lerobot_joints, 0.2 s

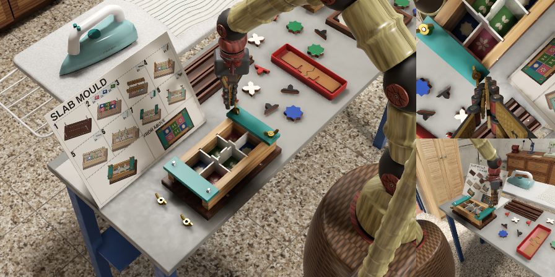R joints 6 15 34 91 1 39 38, 583 -53 950, 0 1 -100, 69 72 1, 0. Torso joints 262. Base. Camera -155 816 2207, 43 -45 -78, -73 -69 0
{"j1.pos": 5.8, "j2.pos": 15.0, "j3.pos": 34.3, "j4.pos": 91.3, "j5.pos": 0.7, "j6.pos": 39.0, "j7.pos": 37.6, "grip.pos": 0, "t1.pos": 261.8, "forward.pos": 0.0, "left.pos": 0.0, "turn_left.pos": 0.0}

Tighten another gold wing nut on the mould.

{"j1.pos": 7.9, "j2.pos": 14.2, "j3.pos": 34.3, "j4.pos": 91.9, "j5.pos": 0.4, "j6.pos": 39.1, "j7.pos": 35.6, "grip.pos": 0, "t1.pos": 261.8, "forward.pos": 0.0, "left.pos": 0.0, "turn_left.pos": 0.0}
